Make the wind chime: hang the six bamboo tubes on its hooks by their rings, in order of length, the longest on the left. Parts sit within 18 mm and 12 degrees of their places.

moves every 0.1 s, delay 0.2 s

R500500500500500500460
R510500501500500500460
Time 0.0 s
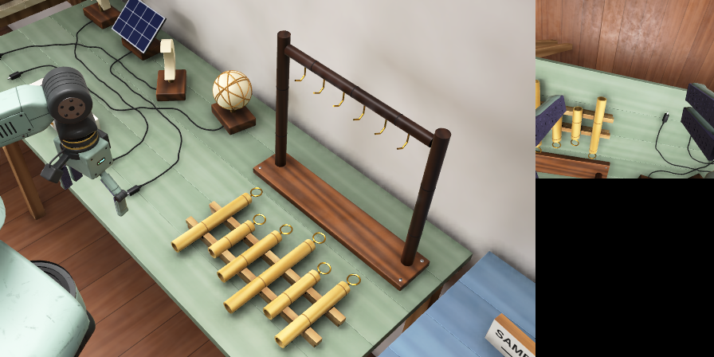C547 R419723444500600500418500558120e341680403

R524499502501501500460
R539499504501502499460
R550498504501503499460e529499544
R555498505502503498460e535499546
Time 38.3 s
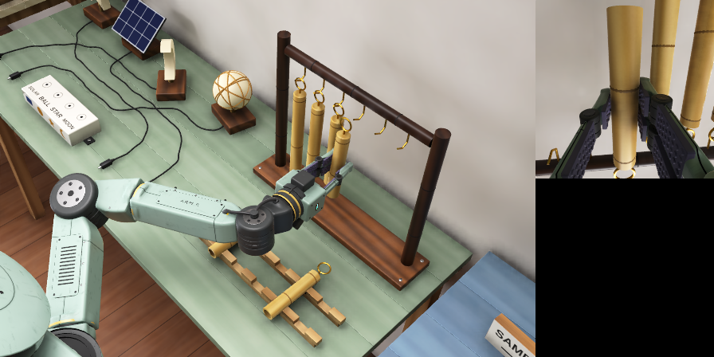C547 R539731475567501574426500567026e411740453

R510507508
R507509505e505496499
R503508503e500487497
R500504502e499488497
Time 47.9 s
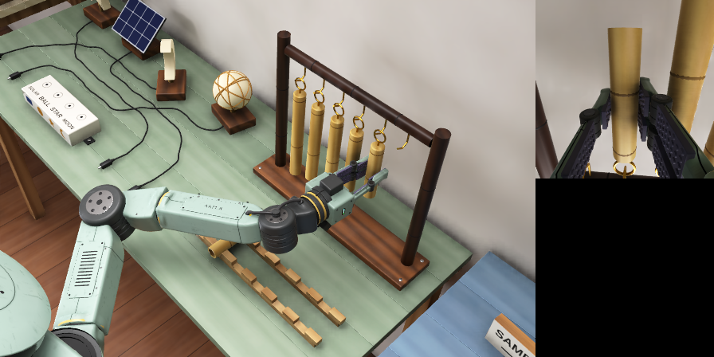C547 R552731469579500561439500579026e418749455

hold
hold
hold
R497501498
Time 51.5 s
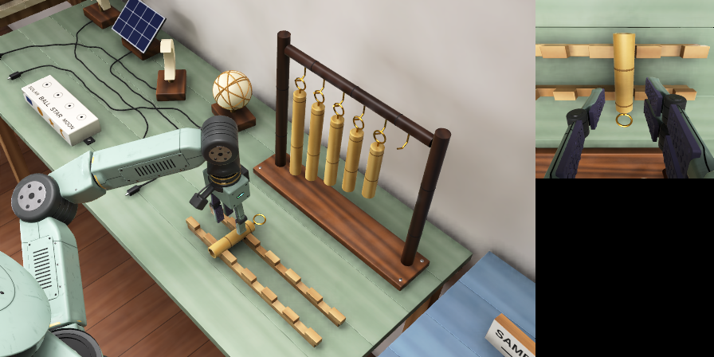C547 R480766463503600503433500574045e393732448

R499526499499500501493e495498498
R500520500e495497498
R500514501e497502500
R500508500e498502500
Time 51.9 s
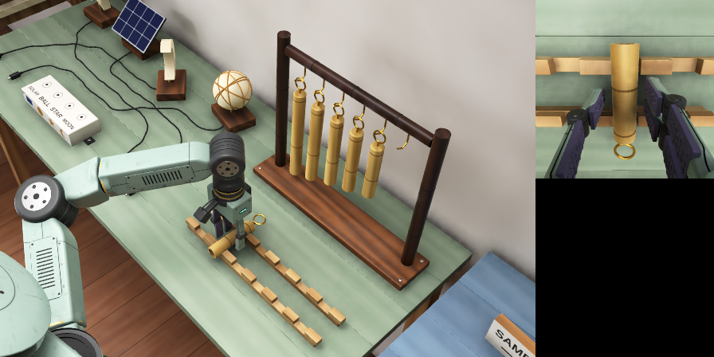C547 R479778462500600500433499574038e392733448

hold
hold
R500499500500500500481
hold
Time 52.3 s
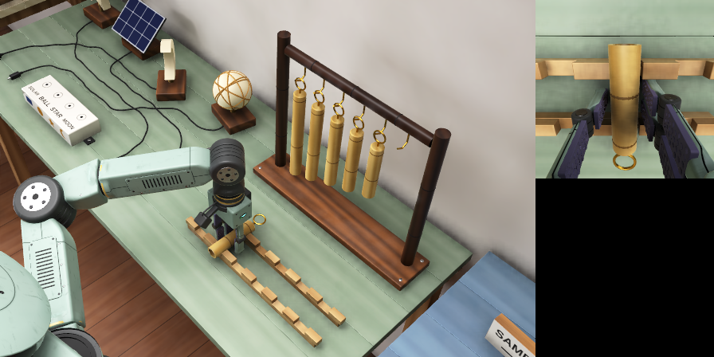C547 R479779462500600500433500574038e392734448

hold
hold
hold
hold
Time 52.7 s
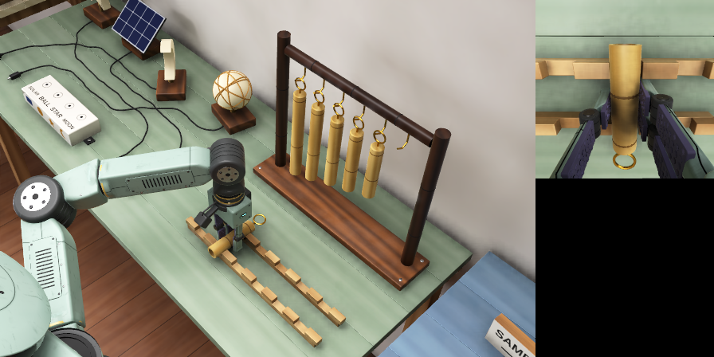C547 R479779462500600500433500574026e392734448

R500498500
R500486500500500499504
R500471500
R501458501503500496500
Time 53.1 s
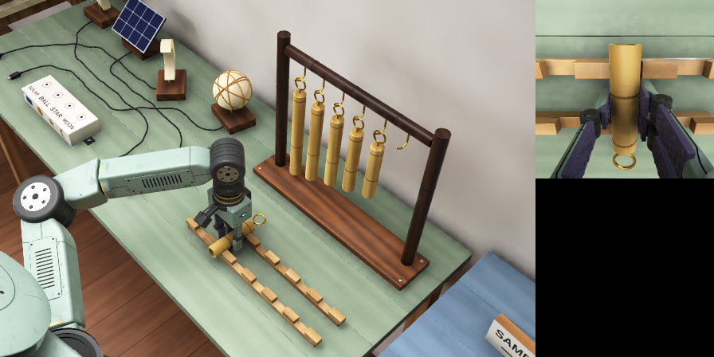C547 R479777462500600500433500574026e392733448

R502452500507501492500
R504452498510501488500
R508457496511501486500
R515462494512501485500
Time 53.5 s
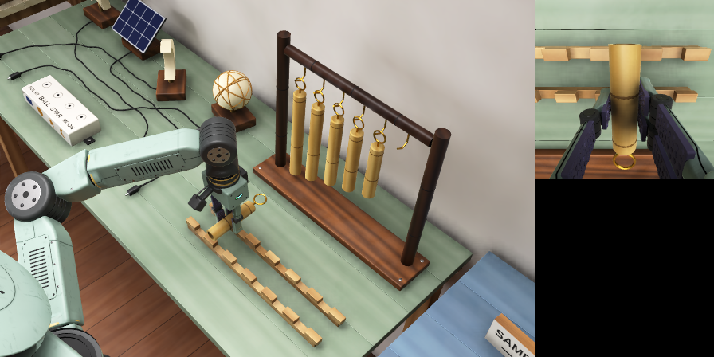C547 R481756462513599511434501575026e389726445

R522465492512501486500
R531468492512501485500
R537471491512501485500e514503507
R542475491511501485500e520506510
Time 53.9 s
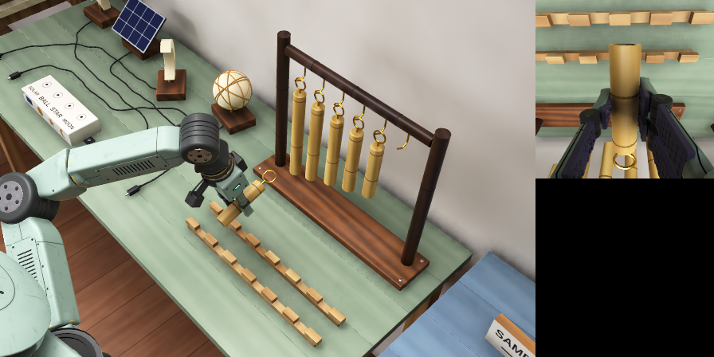C547 R491741459533590527435501576026e387722442

R546478491511501485500e523502508
R548480492512501485500e529506510
R550481491512501485500e531506510
R552484491512501485500e530501506
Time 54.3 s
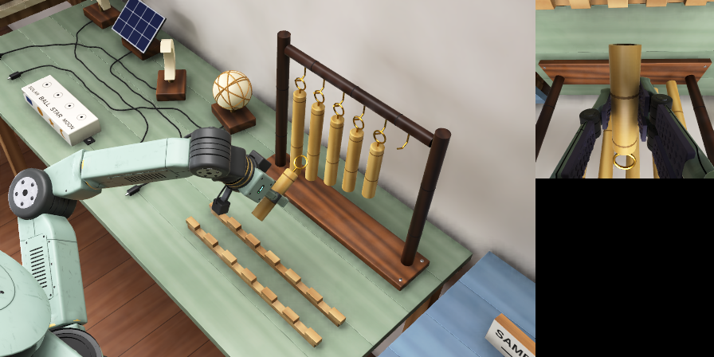C547 R507733456549578539436502577026e397724446

R551486492512501485500e527497503
R550489493513501485500e527500503
R548491493513501485500e532513508
R544493494512501485500e531518508
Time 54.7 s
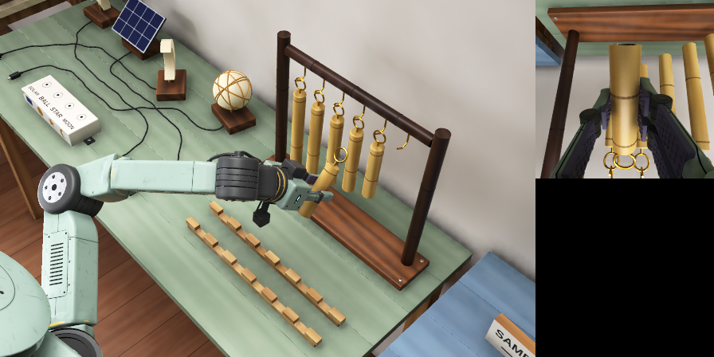C547 R529727452564559550438502578026e410724448

R540495495512501484500e525515506
R533496496513501484500e517512504
R525497497512501485500
R517499498511501487500
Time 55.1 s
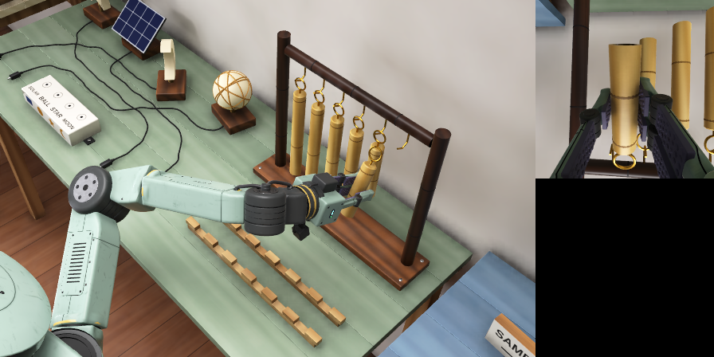C547 R545724450575534557439502579026e421730451

R509499499509501489500
R504500499506501493500
R501500500502500497500
hold
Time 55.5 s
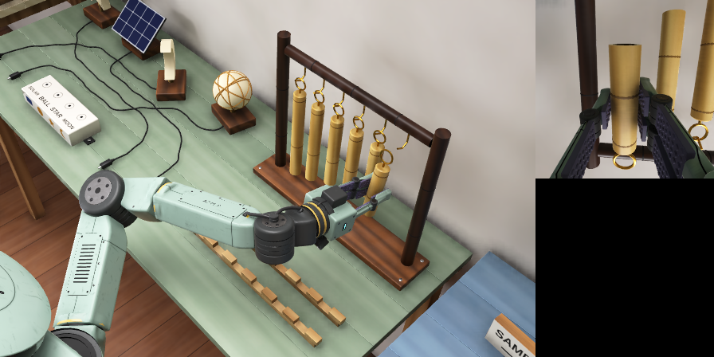C547 R550724449580515559440501580026e423735452

hold
R511501510505499495500
R520502519509499490500
R522505521508499491500
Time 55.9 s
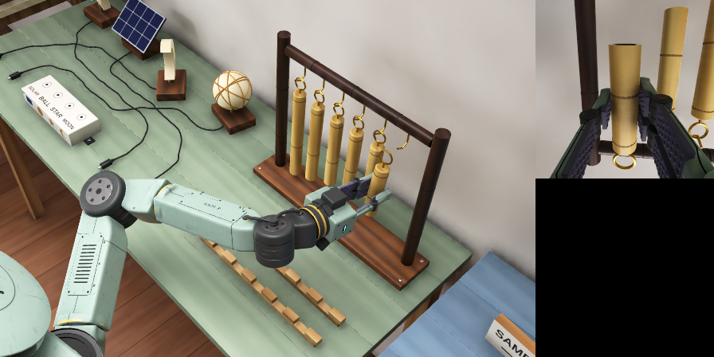C547 R552723450579511560440501580026e424736452

R517504516
R513504511
R510506509
R506508506
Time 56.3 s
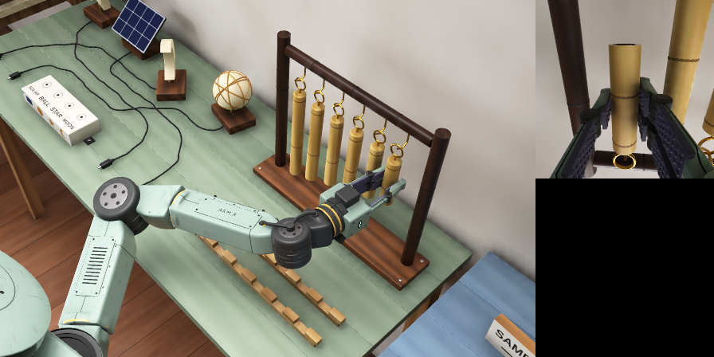C547 R559725457579500561439500579026e428741453

R503509503
R501506502
hold
R500500500
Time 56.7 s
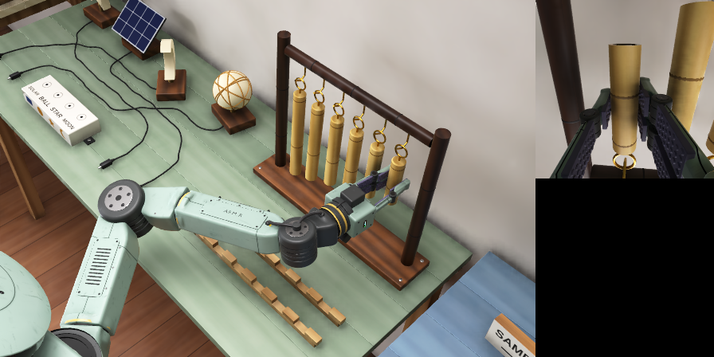C547 R561728459579500561439500579026e429743453

hold
R500500500500500500514
hold
hold
hold
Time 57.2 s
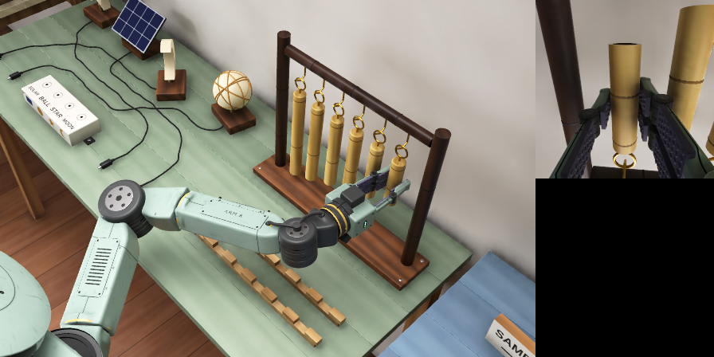C547 R561728459579500561439501579038e429743453

R499500499
R492500493
R483500487
R473499480
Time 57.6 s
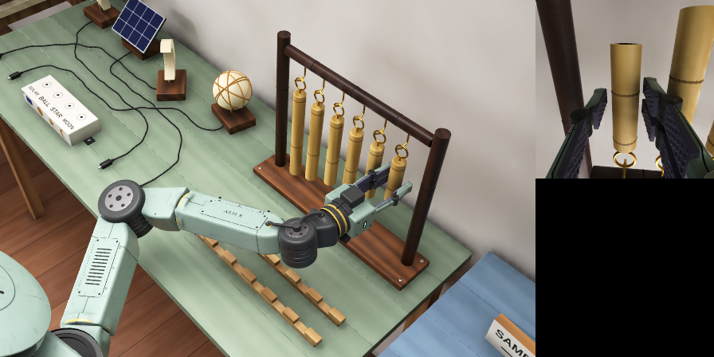C547 R560729458579500561439501579040e429743453

R467500475
R465500473e479499501
R466500473500500500505e480499501
R471501477e484498500
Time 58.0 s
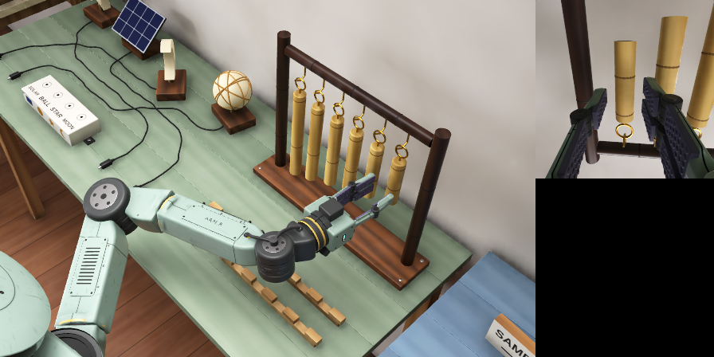C547 R547728448579500561439500579040e420742454

R478500483e488498500
R488501491
R495500497
hold
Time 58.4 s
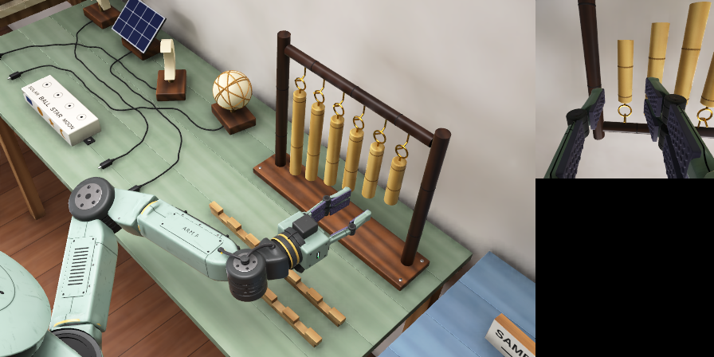C547 R537728441579500561439500579045e415741454

hold
hold
hold
hold
